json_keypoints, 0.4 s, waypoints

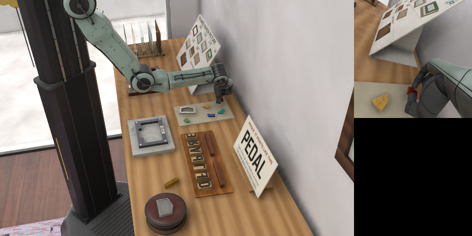R 340 545 869, -1 0 -100, -33 94 1, 5, tips 23 38 129, 24 72 131, 8 53 77, -13 50 69. Base. Camera 1246 -785 1979, -54 59 -60, 76 65 -4
{"arm": {"points": [340.2, 544.4, 988.6, 343.8, 533.1, 868.5, 335.4, 556.8, 868.7], "thumb": [22.5, 38.3, 129.1], "index": [24.4, 71.8, 131.3], "middle": [8.0, 53.4, 76.7], "ring": [-13.3, 49.7, 69.1]}, "base": [0.0, 0.0, 0.000]}

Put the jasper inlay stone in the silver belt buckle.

{"arm": {"points": [340.0, 544.4, 1028.5, 343.1, 534.5, 908.5, 336.3, 553.3, 908.5], "thumb": [23.4, 44.9, 126.5], "index": [25.3, 65.8, 128.5], "middle": [8.0, 53.6, 76.3], "ring": [-13.3, 51.7, 67.1]}, "base": [0.2, 0.0, 0.000]}
